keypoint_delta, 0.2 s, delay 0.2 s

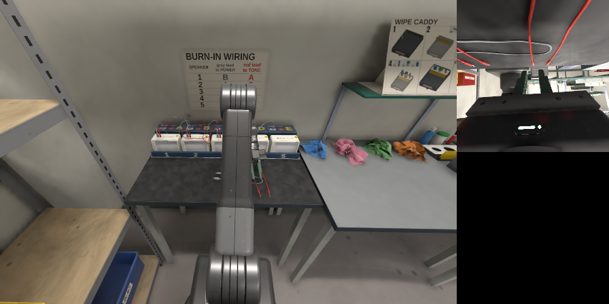R 129 573 549, 12 61 -78, 99 0 15, 23. Base. Head 3 38. Camera 623, 0 62 79, 100 0 0

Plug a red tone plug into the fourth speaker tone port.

R502508481502501502502501503 B500500500
